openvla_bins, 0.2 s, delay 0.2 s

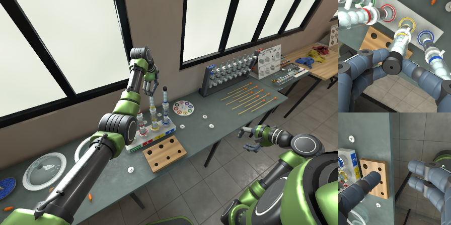R 358 136 666, -23 38 90, 52 83 -21, 34, tips 0 -26 145, 12 25 147, -12 25 146. L -104 -115 808, -9 77 63, 55 -49 67, 13, tips 0 15 143, 12 -15 146, -12 -14 145. Base. Camera 1692, 0 -68 -74

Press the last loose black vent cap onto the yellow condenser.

128 128 129 128 128 128 69 128 128 128 128 128 128 128 128 128 127 128 129 128 128 128 0 128 128 128 128 128 128 128 128 128 128 128 128
